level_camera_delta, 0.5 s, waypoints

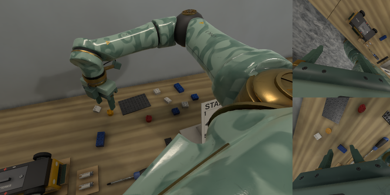R -155 416 319, 0 100 -1, 88 -1 -48, 54. L -488 173 -118, 0 100 0, 71 0 71, 110. Base. Head -45 50. Camera 601, 0 77 64, 100 0 0

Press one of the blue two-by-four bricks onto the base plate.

R458609424500433501500 L500500500 B500500500
